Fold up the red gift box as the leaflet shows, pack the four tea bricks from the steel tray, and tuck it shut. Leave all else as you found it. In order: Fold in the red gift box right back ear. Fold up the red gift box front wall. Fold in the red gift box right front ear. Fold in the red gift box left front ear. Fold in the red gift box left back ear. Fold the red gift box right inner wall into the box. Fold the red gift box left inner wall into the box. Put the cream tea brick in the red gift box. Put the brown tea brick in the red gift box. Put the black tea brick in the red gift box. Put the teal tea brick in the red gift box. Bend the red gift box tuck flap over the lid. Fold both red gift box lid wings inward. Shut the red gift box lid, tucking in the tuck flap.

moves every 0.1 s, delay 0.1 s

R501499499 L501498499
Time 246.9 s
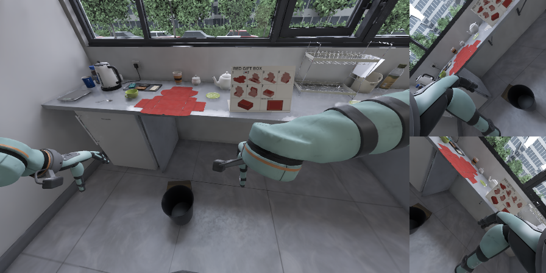C541 R528578308500600500513500599080t513490603i518589604m503590605e598516280 L416589311501600500487500401081t513510603i518411604m503411605e368556229 E508533

hold
R499500497499500502500
R496502495497499504500
R494505494494498506500e503504500
R491507492491497509500e504507500
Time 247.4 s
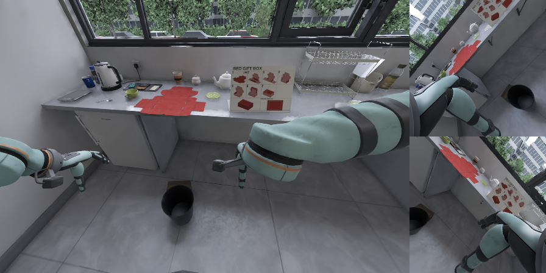C541 R526579306496600496512504599080t513490603i518589604m503590605e598518280 L416589311501600500487500401081t513510603i518411604m503411605e368556229 E508533

R487508489489497512500e506511501
R483508486488497515500e506512501
R479506484486498518500e509514501
R476503482483499522500e510519501
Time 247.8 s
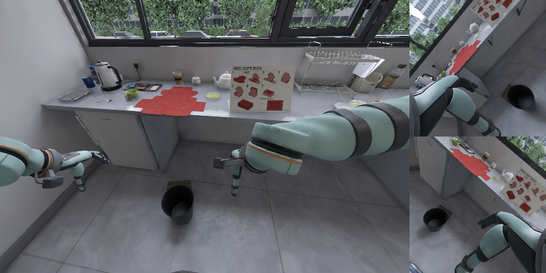C541 R519583301478595479505523597080t513490603i518589604m503590605e601523280 L416589311501600500487500401081t513510603i518411604m503411605e368556229 E508533

R474498481481500526500e513520499
R472491483480502530500e513521498
R471482486478504534500e514523497
R473473492477507537500e514526496
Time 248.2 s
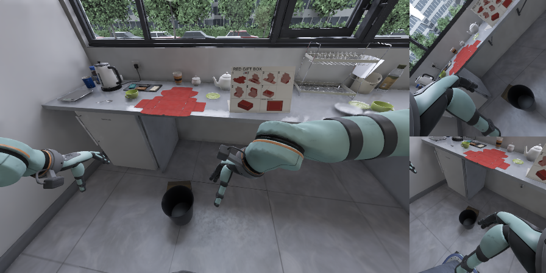C541 R505581293443568455491550586080t513490603i518589604m503590605e606532280 L416589311501600500487500401081t513510603i518411604m503411605e368556229 E508533

R477464501477511540500e515526494
R484457512476516542500e516525492
R495452525475520543500e515527491
R509450540476524545500e516529489
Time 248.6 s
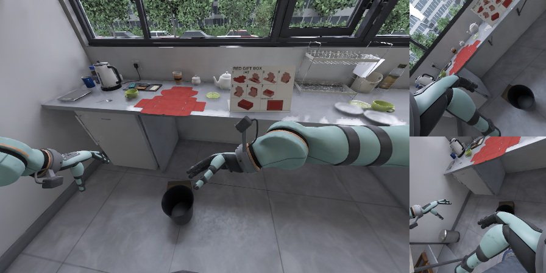C541 R495562296410505456470566569080t513490603i518589604m503590605e613542277 L416589311501600500487500401081t513510603i518411604m503411605e368556229 E508533

R526455554476529545500
R544464564475534544500
R564477569476539543500e514525484
R582494569477543540500
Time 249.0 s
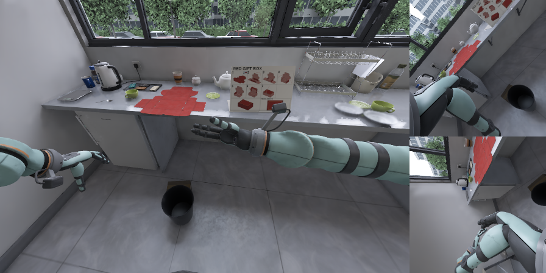C541 R509542323422438508456565562080t513490603i518589604m503590605e619553270 L416589311501600500487500401081t513510603i518411604m503411605e368556229 E508533

R597513562477546536500
R608531549478549532500e512523481
R615546532479551526500e511520480
R616555513479552522500e510520480
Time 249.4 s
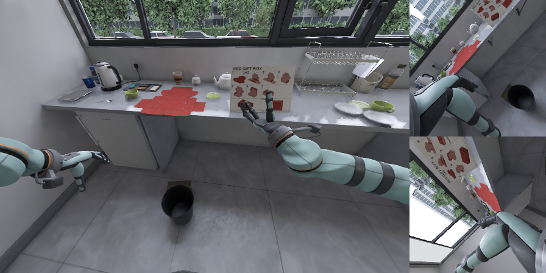C541 R555551350487426566469566568080t513490603i518589604m503590605e625562261 L416589311501600500487500401081t513510603i518411604m503411605e368556229 E508533

R618556497479553521500e508517481
R620544489482553526500e505513486
R615524489490552536500e501507495
R603509489499550545500e498503503
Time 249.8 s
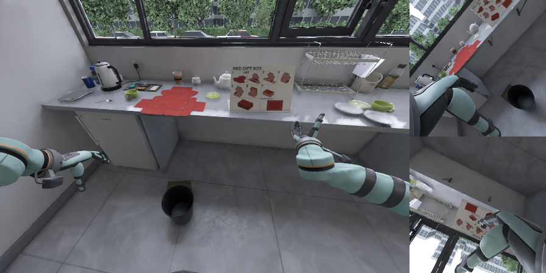C541 R609573350564456563493579561080t513490603i518589604m503590605e628567255 L416589311501600500487500401081t513510603i518411604m503411605e368556229 E508533

R587503484506548550500e496500507
R568505478509545550500e496498507
R551508475510541548500
R535509475510538546500
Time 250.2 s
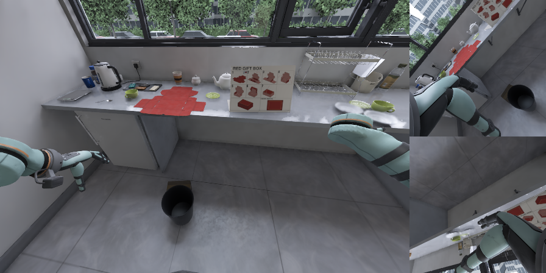C541 R646578340598519501487565575080t513490603i518589604m503590605e627567256 L416589311501600500487500401081t513510603i518411604m503411605e368556229 E508533

R522510477509534543500
R511508480507529540500
R504506484506524536500e499498503
R500504487505520532500e498501503
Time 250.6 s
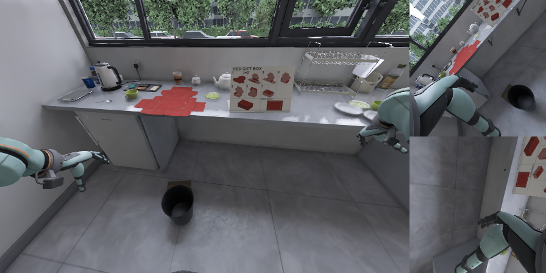C541 R653585330557574466491547588080t513490603i518589604m503590605e627565258 L416589311501600500487500401081t513510603i518411604m503411605e368556229 E508533

R497502489504517528500e499500503
R496499491503514523500e499499502
R496498494502510518500e499499502
R496498496502507514500e499500502
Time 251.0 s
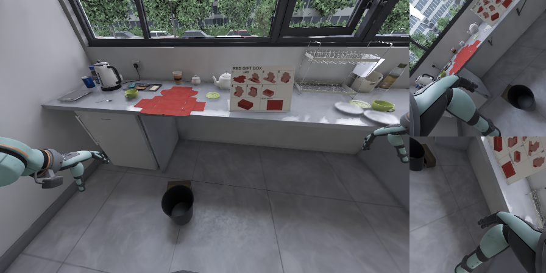C541 R650586326514591462496539592080t513490603i518589604m503590605e626565258 L416589311501600500487500401081t513510603i518411604m503411605e368556229 E508533

R497498497501504509500e499500502
R498498498500502504500
hold
hold
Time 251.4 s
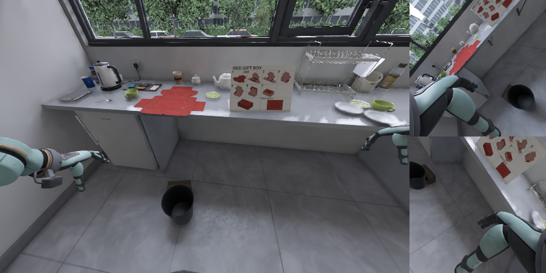C541 R649586325501593462496538593080t513490603i518589604m503590605e626565258 L416588311501600500487500401081t513510603i518411604m503411605e368556229 E508533

hold
hold
R500498498
R500497497
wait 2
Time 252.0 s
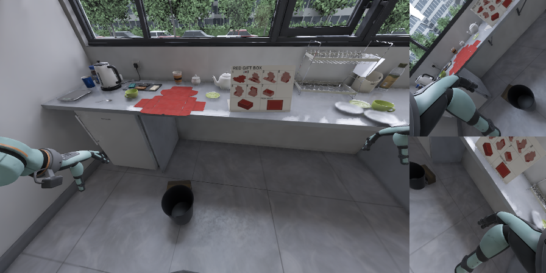C541 R649586324501593462496538593080t513490603i518589604m503590605e627564258 L416588311501600500487500401081t513510603i518411604m503411605e368556229 E508533

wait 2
L498499500500499499500
L496499503501497498500e501508502
L494499506501494497500e501514505
L492501508500492496500e502518507
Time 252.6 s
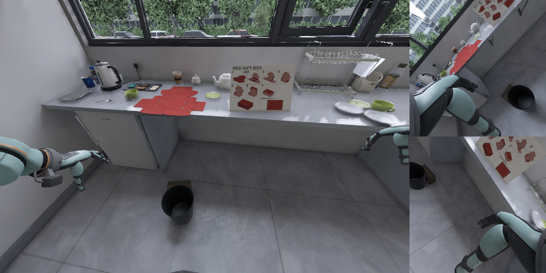C541 R649586325501593462496538593080t513490603i518589604m503590605e626565258 L415589312503600500490501401081t513510603i518411604m503411605e368559230 E508533

L492502512500491494500e503524510
R499498499 L494503515500490493500e506530516
L498506518499490491500e509536522
L504506522498490490500e513537529
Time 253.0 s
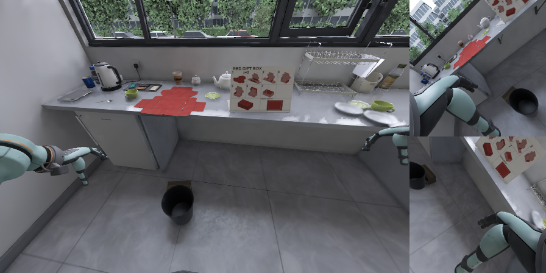C541 R649586325502593462496538593080t513490603i518589604m503590605e627565258 L412591318513599501504500400081t513510603i518411604m503411605e371572236 E508533

L512507526498491490500e518538537
L523507531497494490500e523536545
L534507534495497490500e530532552
L547506537494500490500e538528558
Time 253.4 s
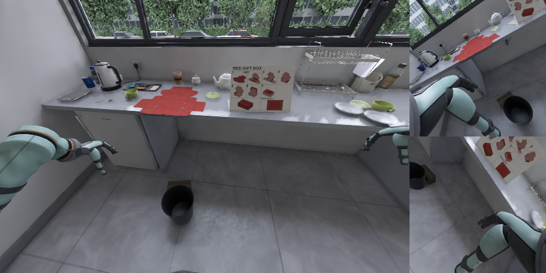C541 R649586325502593462496538593080t513490603i518589604m503590605e627565258 L420594331528596497515493401081t513510603i518411604m503411605e381587255 E508533

L563506538492504490500e547522563
L579506536490508491500e556514566
L592503531489512494500e564504564
L601499522490516498500e570493560
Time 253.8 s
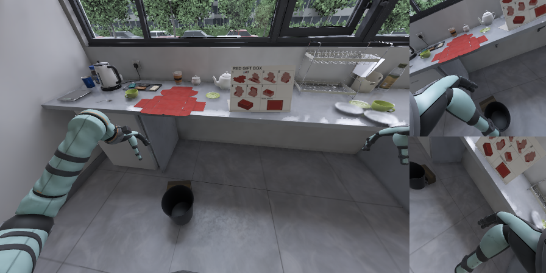C541 R649586324502593462497538593080t513490603i518589604m503590605e627565257 L451598347540590480505476403081t513510603i518411604m503411605e405593284 E508533

L604493510491518502500e572483552
L600488500494518506500e572474544
L590485492497517510500e569469534
L579484486500515512500
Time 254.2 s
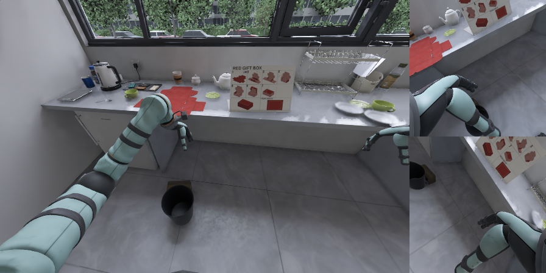C541 R649586324502593462496538593080t513490603i518589604m503590605e626565257 L495595350525588459482463409081t513510603i518411604m503411605e435582303 E508533

L566484483502513513500
L553485483504511513500
L540487484505508511500
L529489487504506508500
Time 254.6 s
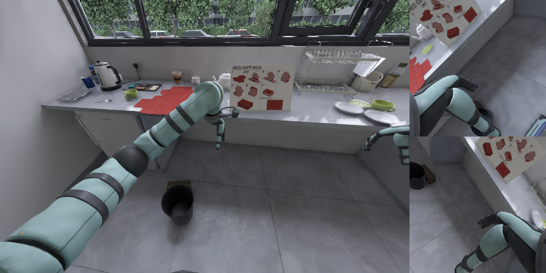C541 R648586324501593462496538593080t513490603i518589604m503590605e626565257 L522589344498592460473461412081t513510603i518411604m503411605e457568308 E508533

L519491491503504506500
L509494494503502504500
L502497497
hold
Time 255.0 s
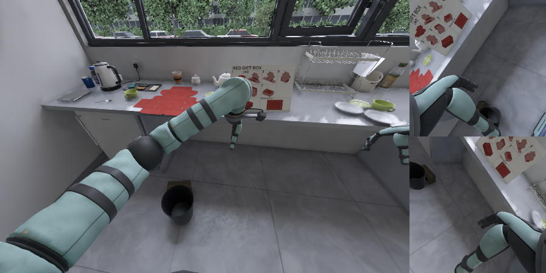C541 R648586324501593462496538593080t513490603i518589604m503590605e626565257 L529586341488593465472462412081t513510603i518411604m503411605e463564308 E508533

hold
hold
L499498498
hold
B500501500
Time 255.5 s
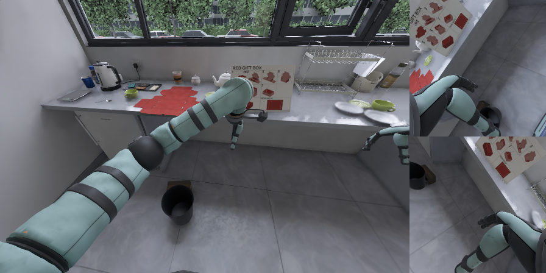C541 R648586324501593462496538593080t513490603i518589604m503590605e626565257 L529586341488593464472463412081t513510603i518411604m503411605e463564308 E508533

B501505500
B503510500
B505516499
B507523499
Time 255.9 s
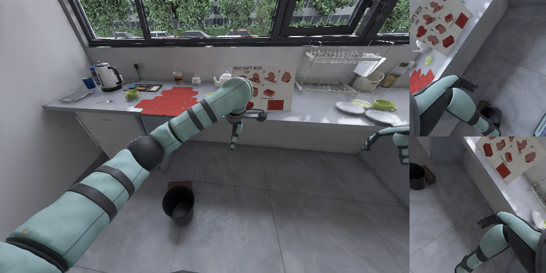C541 R648586325501593462496538593080t513490603i518589604m503590605e625565258 L528586341488593465472463412081t513510603i518411604m503411605e462564308 E508533

B508528499
B509533499
B511538499
B512543499
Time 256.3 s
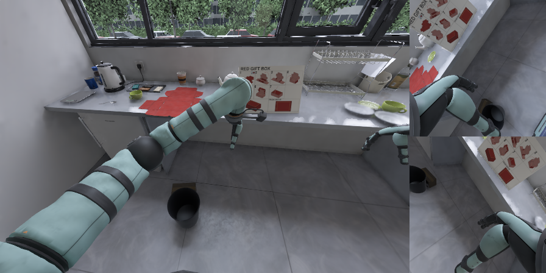C541 R648586324501593462496538593080t513490603i518589604m503590605e625565257 L528586341488593465472463412081t513510603i518411604m503411605e462564308 E508533

B513548499
B515552499
B516555499
B517558498
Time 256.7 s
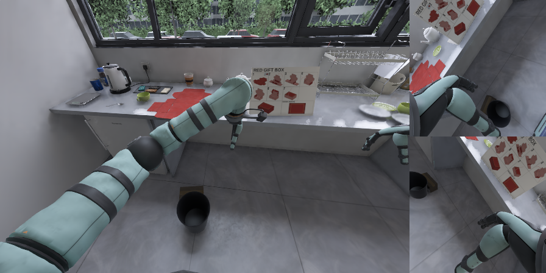C541 R648586324501593462496538593080t513490603i518589604m503590605e626565257 L529586341488593464472463412081t513510603i518411604m503411605e463564308 E508533

B517561498
B518564498
B519566498
B519567498
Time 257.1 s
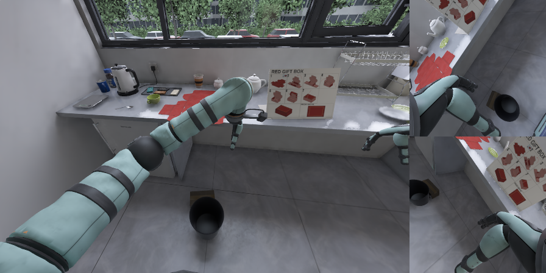C541 R648586324501593462496538593080t513490603i518589604m503590605e626565257 L529586341488593465472463412081t513510603i518411604m503411605e463564308 E508533

B519569498
B520569498
B520569498
B520568499
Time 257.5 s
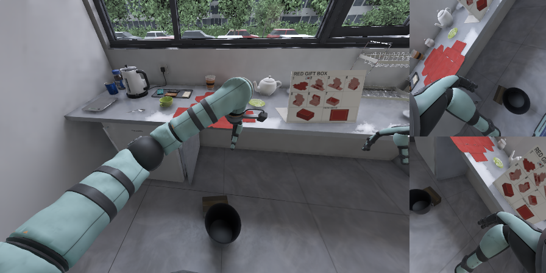C541 R648586324501593462496538593080t513490603i518589604m503590605e626565257 L529586341488593464472463412081t513510603i518411604m503411605e463564308 E508533

B519568499
B519566498
B518564498
B518562498
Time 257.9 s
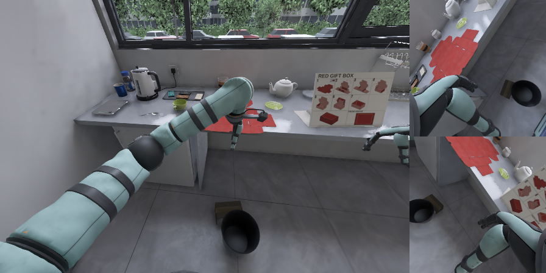C541 R649586324501593462496538593080t513490603i518589604m503590605e626565257 L529586341488593464472463412081t513510603i518411604m503411605e464564308 E508533

B517559498
B516556498
B515552499
B513548499
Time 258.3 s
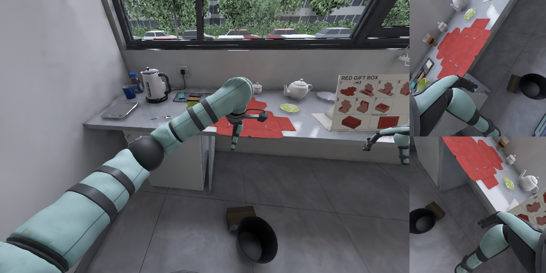C541 R649586324501593462496538593080t513490603i518589604m503590605e627565257 L529586341488593464472463412081t513510603i518411604m503411605e464564308 E508533

B512543499
B511539499
B510533499
B508528499
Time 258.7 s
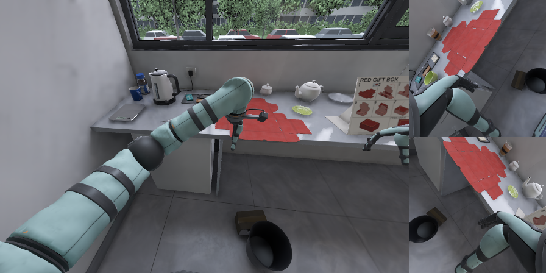C541 R649586324502593462497538593080t513490603i518589604m503590605e627565257 L529586341488593464472463412081t513510603i518411604m503411605e464563308 E508533

B507523499
B505518499
B503512500
hold
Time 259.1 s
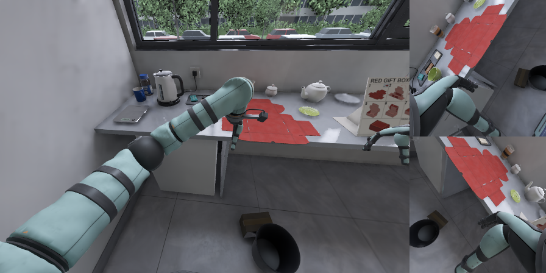C541 R649586324502593462496538592080t513490603i518589604m503590605e627565256 L529586341488593464472462412081t513510603i518411604m503411605e464563307 E508533

hold
hold
hold
hold
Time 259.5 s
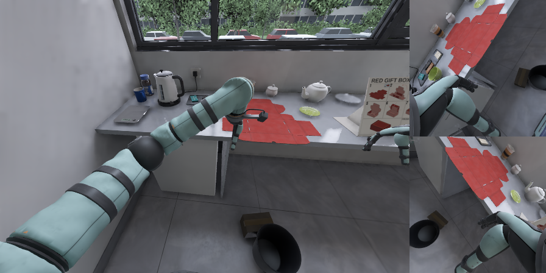C541 R648586324501593462496538593080t513490603i518589604m503590605e625565257 L529586341488593465472463412081t513510603i518411604m503411605e463564308 E508533

hold
hold
hold
hold
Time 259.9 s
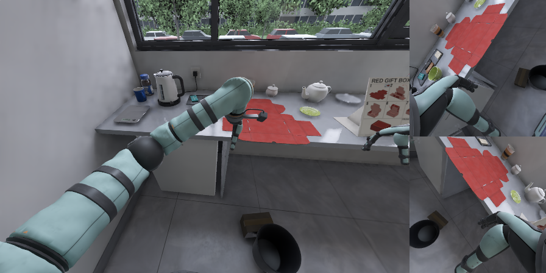C541 R648586324501593462496538593080t513490603i518589604m503590605e626565257 L529586341488593464472463412081t513510603i518411604m503411605e463564308 E508533

E497501
E479506
E448515
E417524
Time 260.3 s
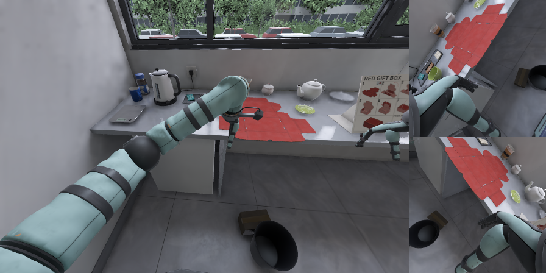C543 R640585336504593463489538592080t513490603i518589604m503590605e623564267 L519586343491593464479463410081t513510603i518411604m503411605e457563305 E503534

E399529
E400528
E421522
hold
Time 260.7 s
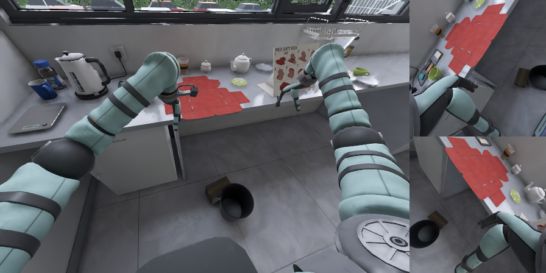C549 R584583383519593468453538580080t513490603i518589604m503590605e597562313 L471583341507593463517463409081t513510603i518411604m503411605e429561281 E479541

hold
hold
hold
hold
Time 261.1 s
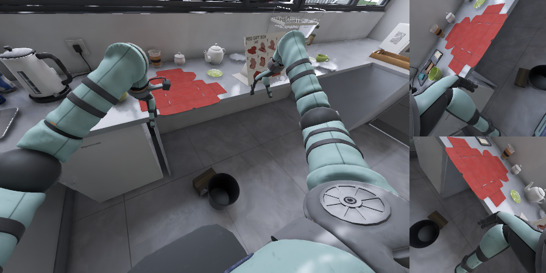C550 R573582389521593469447538576080t513490603i518589604m503590605e590561320 L463583339509593464524463410081t513510603i518411604m503411605e425560275 E475542

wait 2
R499496498e500495500 L500496498e498492500
R499489497e505481498 L500489497e491471498
R500481497e506469496 L500482497e490454495
R500479497e503468496 L499480497e495453494
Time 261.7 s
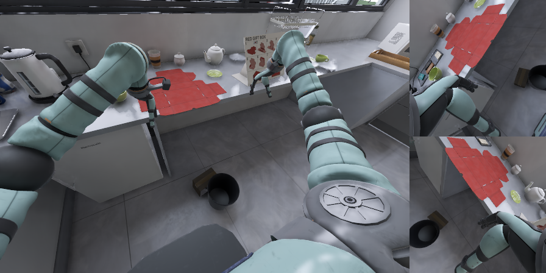C550 R572582389522592469447538576080t513490603i518589604m503590605e592555319 L463582339509593464524463410081t513510603i518411604m503411605e422550275 E475542

R500486497e500476497 L499486498e499463495
R499495499e499487499 L499495499e501478498
R499500500 Le501492500
hold
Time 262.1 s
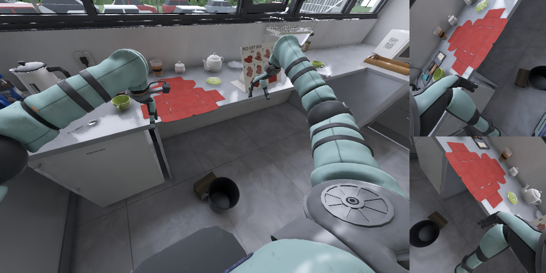C548 R571584393522593469447538576080t513490603i518589604m503590605e591555322 L461584342509593464524463410081t513510603i518411604m503411605e419546277 E475542

R499498499
hold
hold
B504500500
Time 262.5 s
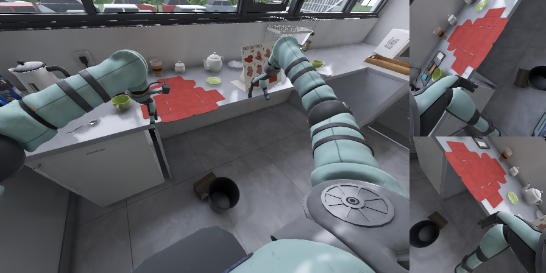C548 R571584392522593469447538576080t513490603i518589604m503590605e592554321 L461584342509593464524462410081t513510603i518411604m503411605e419545276 E475542

B512500500
L498500501 B521500501
B530501501
B538501501
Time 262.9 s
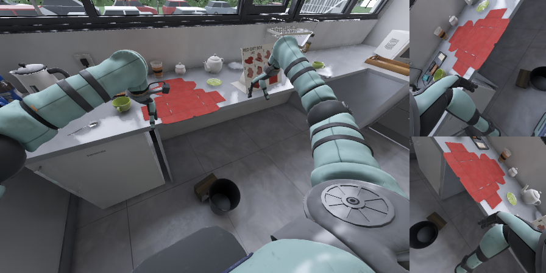C548 R570584393521593469447537576080t513490603i518589604m503590605e589555325 L461584343509593464524463410081t513510603i518411604m503411605e418546280 E475542

B544501501
B549501501
B553501501
B557501501
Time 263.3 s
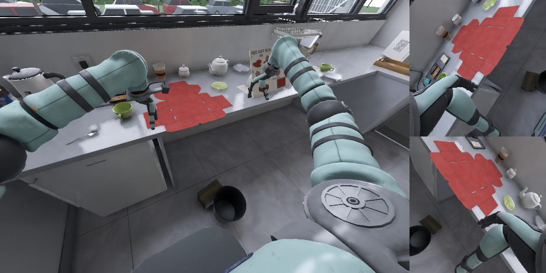C548 R571584393522593469447538576080t513490603i518589604m503590605e590555325 L461584342509593464524463410081t513510603i518411604m503411605e418546279 E475542

B559501501
B560501501
B559501501
B557501501
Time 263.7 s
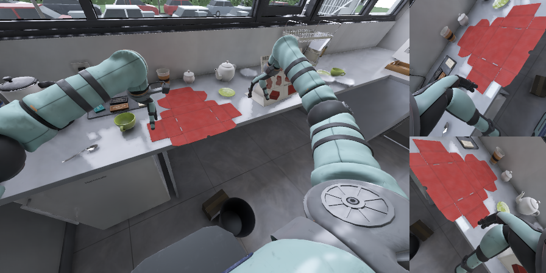C548 R571584393522593469447538576080t513490603i518589604m503590605e590555324 L461584342509593464524462410081t513510603i518411604m503411605e418545279 E475542

B554501501
B549500501
B543500501
B537501501
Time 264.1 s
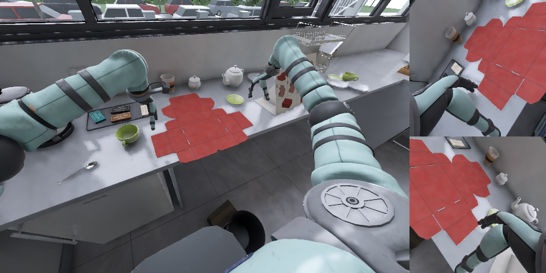C548 R571584392522593469447538576080t513490603i518589604m503590605e592554322 L462584342509593464524462410081t513510603i518411604m503411605e419545277 E475542

B530501501
B522500501
B513500500
hold
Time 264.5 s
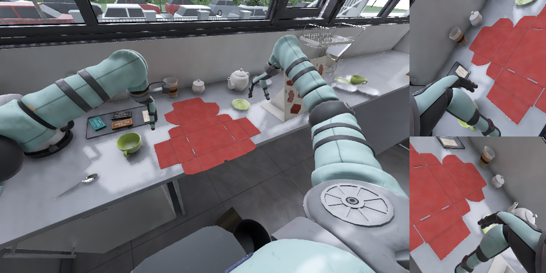C548 R571584392522593469447538576080t513490603i518589604m503590605e593554320 L462584341509593464524462410081t513510603i518411604m503411605e420545275 E475542

hold
hold
hold
hold
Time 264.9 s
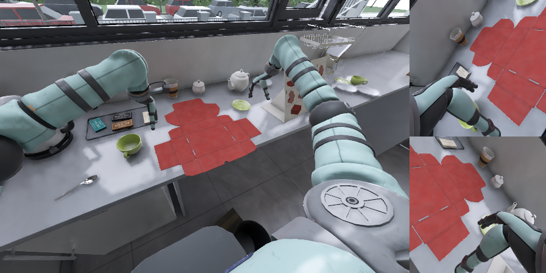C548 R571583392521593469447537576080t513490603i518589604m503590605e592555322 L461584342509593464524463410081t513510603i518411604m503411605e419545277 E475542

hold
hold
hold
R498501497 L500501498
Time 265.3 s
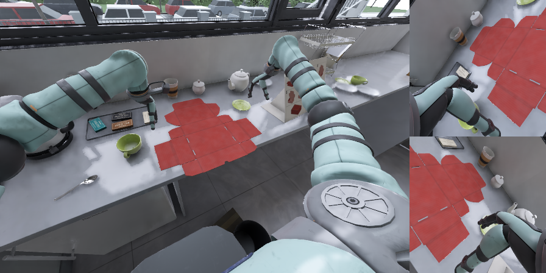C548 R571584392522593469447538576080t513490603i518589604m503590605e592554321 L461584342509593464524462410081t513510603i518411604m503411605e419545276 E475542

R489518501 L496518504
R480537506 L493537510
R478545508 L492545512500499500500
R482546507501499500500 L493546510
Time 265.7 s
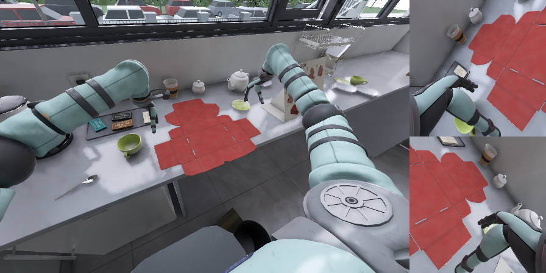C548 R565595395521593469447538576080t513490603i518589604m503590605e587561323 L459595346509593463524462411081t513510603i518411604m503411605e422554277 E475542

R489543505 L495543506
R493538503 L497538504
R496523500 L499524501
R499508499 L499509499
